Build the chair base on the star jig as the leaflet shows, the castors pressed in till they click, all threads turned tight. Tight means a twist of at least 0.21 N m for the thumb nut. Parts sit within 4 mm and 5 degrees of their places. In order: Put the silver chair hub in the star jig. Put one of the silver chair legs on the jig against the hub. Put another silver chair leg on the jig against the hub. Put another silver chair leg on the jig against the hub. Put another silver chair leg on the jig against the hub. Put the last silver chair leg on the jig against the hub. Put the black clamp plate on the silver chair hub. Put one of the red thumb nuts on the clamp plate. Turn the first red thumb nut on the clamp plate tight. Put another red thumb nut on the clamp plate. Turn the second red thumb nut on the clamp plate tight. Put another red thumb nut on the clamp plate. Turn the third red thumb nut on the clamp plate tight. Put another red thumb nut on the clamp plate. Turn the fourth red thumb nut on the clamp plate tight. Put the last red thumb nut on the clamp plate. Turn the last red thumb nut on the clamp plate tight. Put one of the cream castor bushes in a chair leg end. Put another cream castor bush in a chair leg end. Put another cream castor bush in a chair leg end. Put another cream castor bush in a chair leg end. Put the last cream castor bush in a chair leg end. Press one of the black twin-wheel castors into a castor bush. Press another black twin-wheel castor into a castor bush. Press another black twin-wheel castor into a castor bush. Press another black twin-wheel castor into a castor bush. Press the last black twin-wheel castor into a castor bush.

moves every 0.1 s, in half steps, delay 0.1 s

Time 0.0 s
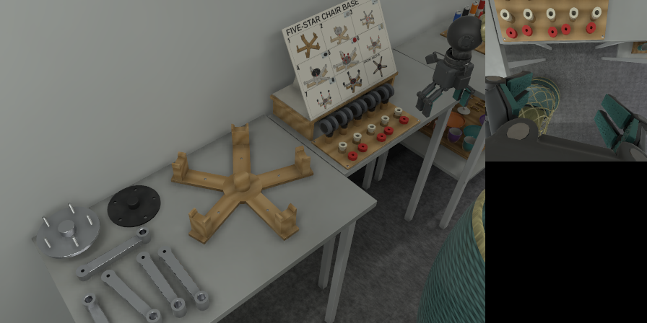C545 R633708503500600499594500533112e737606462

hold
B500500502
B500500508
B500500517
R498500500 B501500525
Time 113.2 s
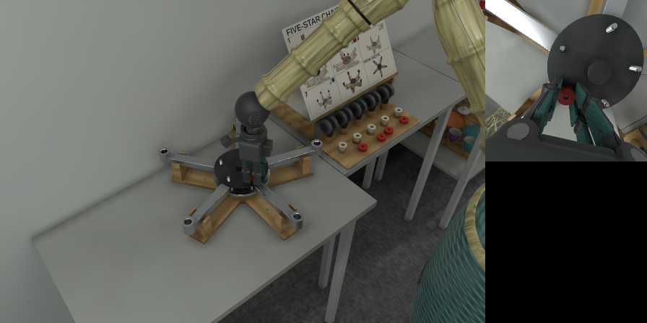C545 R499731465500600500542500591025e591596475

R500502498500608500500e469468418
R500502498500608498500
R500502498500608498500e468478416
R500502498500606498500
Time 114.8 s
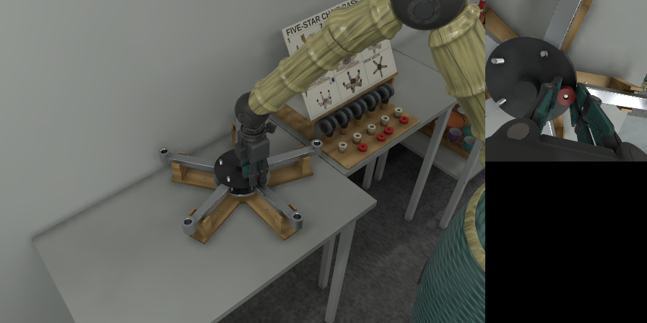C545 R499731465500600500551500414034e572585427

hold
R500498500500488500500
R500500500500456500500
R500500500500424500500e526498566
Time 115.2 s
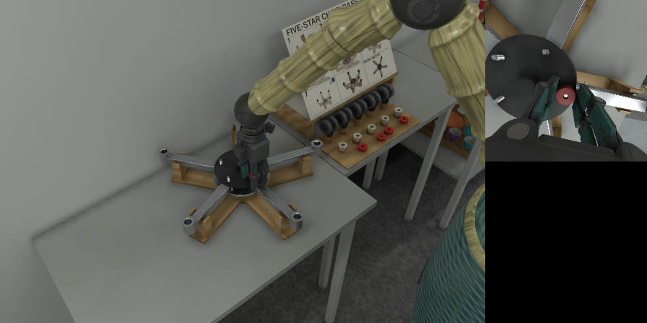C545 R499731465500600500558500418037e572585428

R500500500500402500500
R502500500500394500500
R500500498500390500500e536512591
R498498500500390500500
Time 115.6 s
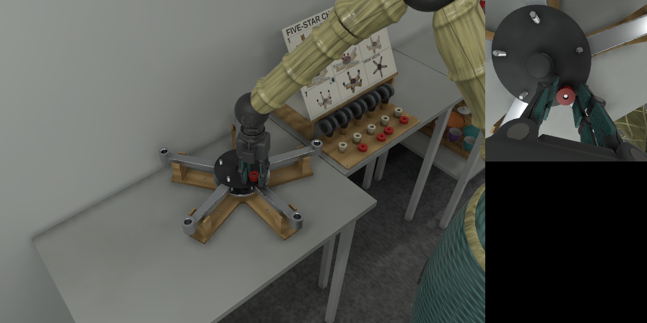C545 R499731465500600500598500479037e578586443

R500498502500390500500
R500500500500390500500e532526588
R500500498500390500500
R500500500500390500500e530538586
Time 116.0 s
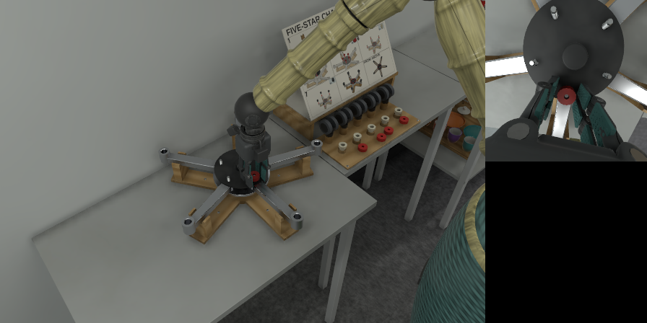C545 R499731465500600500580500559037e586590462

R500500500500390500500
R500500500500392500500e525546579
R500500500500390498500
R500500500500390498500e520550569
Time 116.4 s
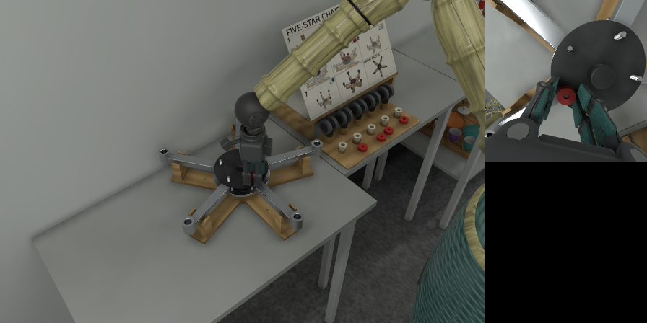C545 R499731465501600500499500600037e593601484

R500500498500392500500
R500500498500390500500e519552561
R500500500500392500500
R500502500500392500500
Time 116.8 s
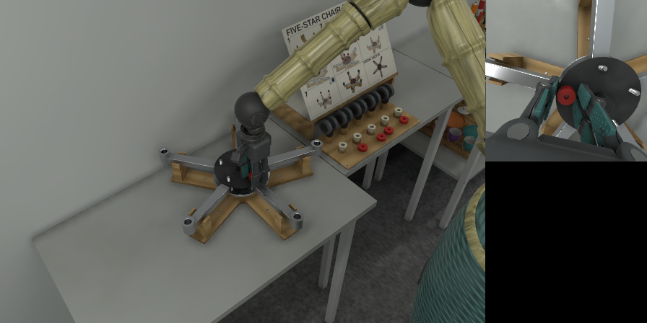C545 R499731465501600500432500574037e596609494

R500500498500390500500e513550546
R500500498500390500500
R500500502500392500500e510548537
R500500500500394498500
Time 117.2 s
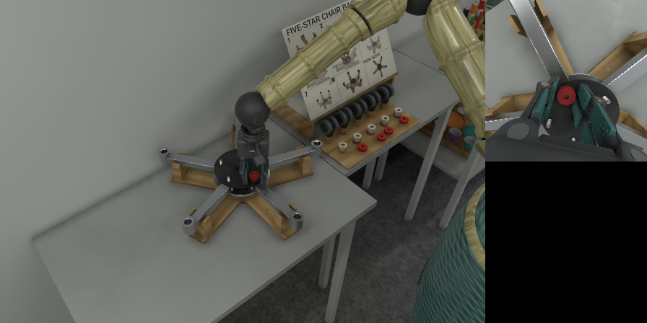C545 R499731465500600500400500500037e599620504

R500500498500394498500e507542529
R498500498500400500500
R500502500500424500500
R500500500500450500479e503520512
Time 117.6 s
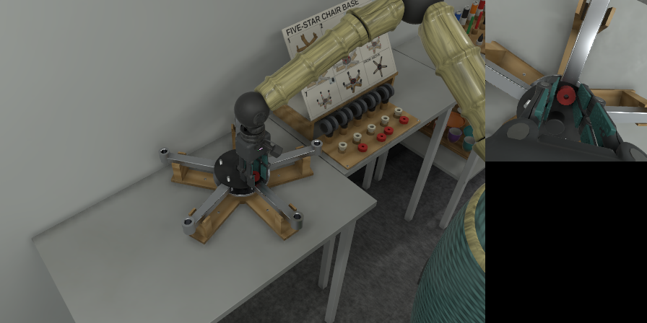C545 R499731465500600500428500431037e601629510

R500500498500476500500
hold
hold
R500500500500506500500
